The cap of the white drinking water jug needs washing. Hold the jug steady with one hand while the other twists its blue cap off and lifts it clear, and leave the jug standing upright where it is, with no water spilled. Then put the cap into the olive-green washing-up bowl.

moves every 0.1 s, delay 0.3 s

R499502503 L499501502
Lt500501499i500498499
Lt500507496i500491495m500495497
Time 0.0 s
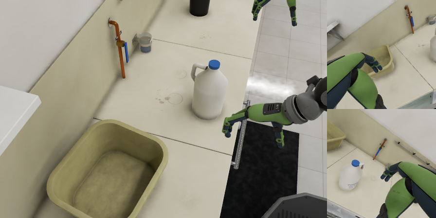C550 R603658488500600501405499531118t515472641i523610644m506610644e715617458 L563666364500600500595500469118t515527641i523390644m506390644e651615292

Lt500514492i500483489m500488493
L499501502t500519486i500482487m500486490
Lt500516488i500488490m500485489
Li500491493m500490492
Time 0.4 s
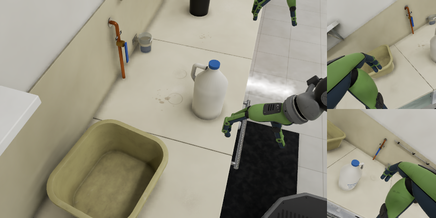C550 R603658488500600501405499531118t515472641i523610644m506610644e715617458 L563666364500600500595500469118t515534637i523381639m506385641e651615292

Lt500504496i500495496m500490493
hold
Rt500501500
R497502501500501500500t500505502i500494500m500494500 L498503505501500500500
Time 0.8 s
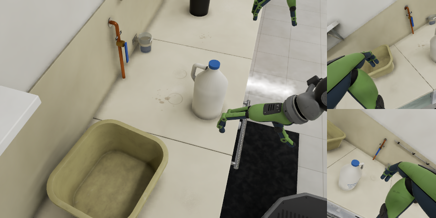C550 R603658488500600501405499531118t515472641i523610644m506610644e715617458 L563666364500600500595500469118t515550625i523366627m506367628e651615292

R494503500500503500500t500511502i500488500m500488500 L497507508504499499500
R489505498500506500500t500512504i500488500m500488500 L495512515508499498500
R485507497499509500500t500512501i500488500m500488500 L493517521512499497500
R480509495499512500500t500510500i500490500m500490500 L492522527515498497500
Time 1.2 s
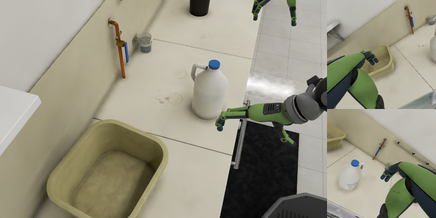C550 R603658488499600501405499533112t515477643i523604644m506605644e715617458 L563666365500600502595501469118t515550624i523366627m506365627e651615292

R477510493500515500500t500506498i500495500m500495500 L492527531518498496500
R473511491500517500500t500502500i500499500m500499500 L492529534520497496500
R472511491500517500500t500506504i500493500m500496500 L491530535521497496500
R472512491500518500500t500496500i500498500m500498500 L491530536521497496500
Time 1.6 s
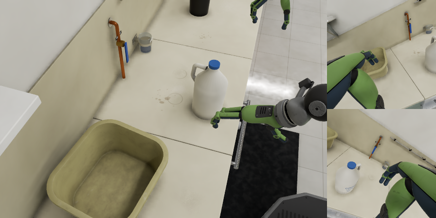C550 R595661485500600501412499548085t515491644i523591644m506592644e709617459 L560675376505597523596502472118t515550624i523366627m506365627e648616294

R472512491500518500500t500501498 L491531536521498496500
R472511490500518500500t500499497 L491531536521498496500
R472511490500518500500 L491531536521497496500
R472511491500517500500t500503499 L492530537521497496500
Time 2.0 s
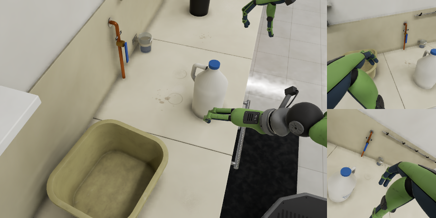C550 R587664482500600501424499565084t515489646i523588644m506589644e699618459 L558684388508589545597504475118t515550624i523366627m506365627e643617297

R474511492500516500500t500509503i499492500m500496500 L493528536520498496500
R475511493500516499500t500498499i500501500m500499500 L492528534519498496500
R475511492500516499500t500499499i500502500m500501500 L492528533518497496500
R474512491500516500500m500502500 L492530534519497496500
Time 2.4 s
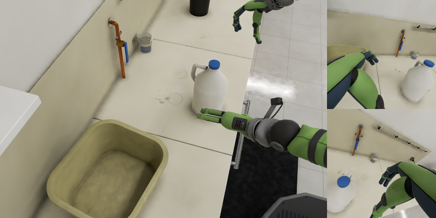C550 R577667478500600501440499580080t515493644i523588644m506589644e687620458 L556694402511574566598504479118t515550624i523366627m506365627e633621299

R473512491500517500500 L492530536520497496500
R472512490499518500500 L492531537522497495500
R472512491499518500500 L492532538522497495500
R472512491500518500500 L492533538522497495500e447569481
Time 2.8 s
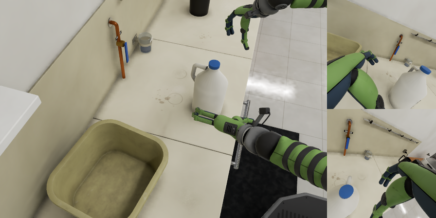C550 R568671474500600501458499591082t515492643i523589644m506589644e674624455 L553704414511557582598504483118t515550624i523366627m506365627e614634296

R473511492500517500500 L493532539522497496500
R474511491500516500500 L494531538521498496500
R478510493500514500500 L494530535519498496500
R481509494500512499500 L495526530516498497500
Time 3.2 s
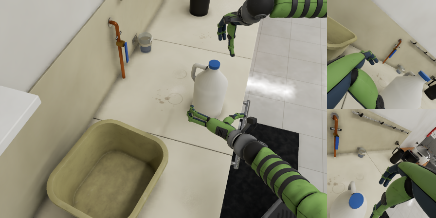C550 R557675470500600500482500598082t515493643i523589644m506589644e658631450 L550715430511529595599502488118t515550624i523366627m506365627e592659295

R486507496500509500500 L496520524512498498500
R490506498500506500500 L497515517508499498500
R495503500500503500500
L499505505502500499500
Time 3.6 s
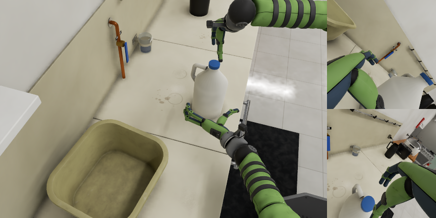C550 R551677467500600500496500600082t515493643i523589644m506589644e647639445 L549721439509511599600500491118t515550624i523366627m506365627e581684300

hold
hold
hold
hold
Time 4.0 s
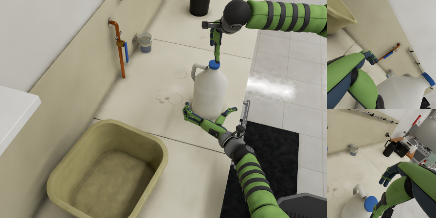C550 R550677467500600500499500600082t515493643i523589644m506589644e645640444 L548723441509507599600500491118t515550624i523366627m506365627e579690301

hold
R497503502 L499503502
R497504503 L498504503
R497504503
R497503503 L498503503
hold
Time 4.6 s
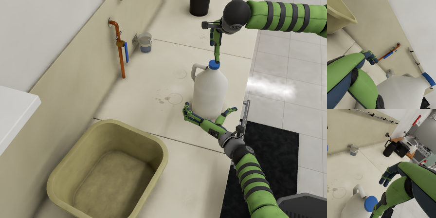C550 R549678467500600500498500600082t515493643i523589644m506589644e644641444 L548723441509507599600500491118t515550624i523366627m506365627e579690301

hold
hold
L500502508
L501502515
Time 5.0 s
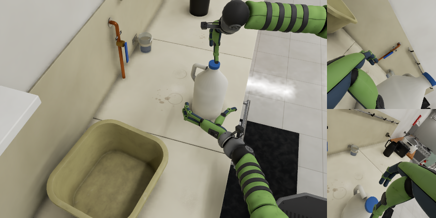C550 R549678468500600500499500600082t515493643i523589644m506589644e644641444 L548723442509507599600500491118t515550624i523366627m506365627e579690301

L503501525
R499502502 L504501533
L505501539500500501500
L505502542
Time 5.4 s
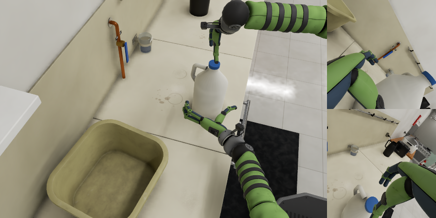C550 R549678468500600500499500600082t515493643i523589644m506589644e644641444 L549723447509507599600499491118t515550624i523366627m506365627e579690305

L504503541
L502504538
L501505531
L500504522
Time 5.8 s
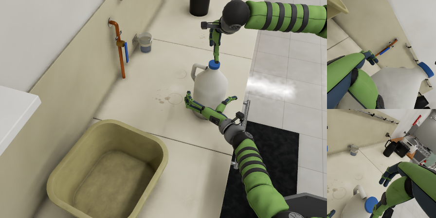C550 R549678468500600500498500600082t515493643i523589644m506589644e644641444 L551723460509507599600500490118t515550624i523366627m506365627e579692319

L500503512
hold
L499501503
Lt501501499
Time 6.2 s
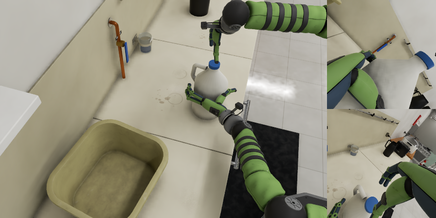C550 R549678468500600500499500600082t515493643i523589644m506589644e644641444 L552724468509507599600500491118t515550624i523366627m506365627e579694327

hold
hold
Li500503503m500503503
Li500505504m500506504
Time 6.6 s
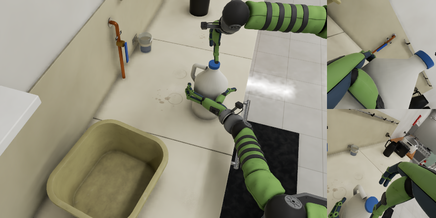C550 R549678468500600500499500600082t515493643i523589644m506589644e644641444 L552724469509507599600500491118t515551624i523366627m506365627e579693327

Li500505504m500506504
Li500505504m500506504
Li500504504m500504504
Li500504504m500504504
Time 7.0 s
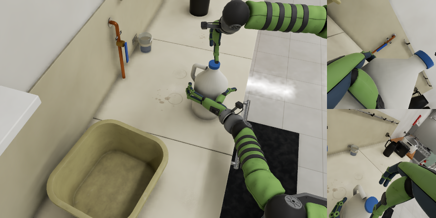C550 R549678468500600500499500600082t515493643i523589644m506589644e644641444 L552724469509507599600501491118t515551624i523370630m506370630e579693327

Li500505504m500504504
Li500506504m500505504
Li500506504m500506504
Li500506503m500506503
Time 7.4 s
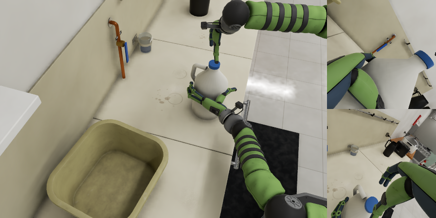C550 R549678468500600500499500600082t515493643i523589644m506589644e644641444 L552724469509507599600500491118t515551624i523375635m506375635e579694327

Li500505503m500506503
Li500501500m500505503
Li500499500m500505503
Lm500505503
